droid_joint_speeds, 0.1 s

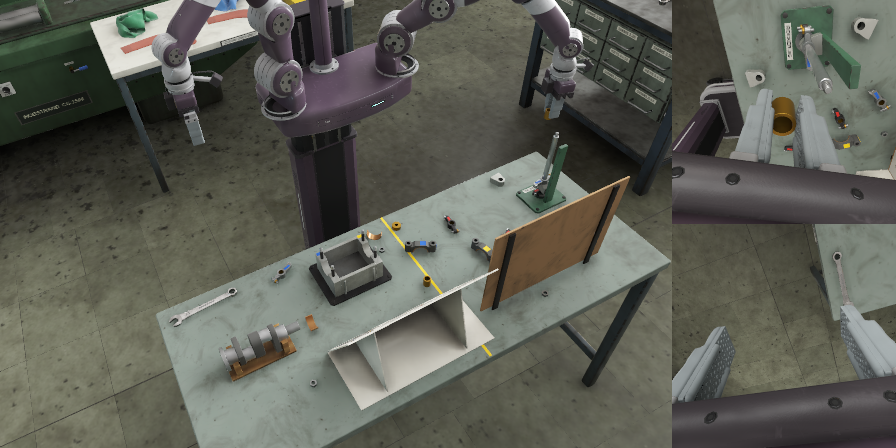R joints 79 -2 4 125 0 53 19, 113 -454 503, 0 0 -100, 99 -14 0, 94. L joints 49 48 4 86 0 43 -155, 369 547 320, 0 0 -100, 96 -28 0, 22. Torso joints 921. Base. Camera 1342 -598 1364, -63 26 -73, 45 89 -7

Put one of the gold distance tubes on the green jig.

[-0.01, 0.00, 0.00, 0.00, 0.00, 0.00, 0.01, 0.00, -0.16, 0.25, -0.08, -0.34, 0.00, 0.17, 0.16, 1.00, 0.000, 0.000, 0.000, 0.00]
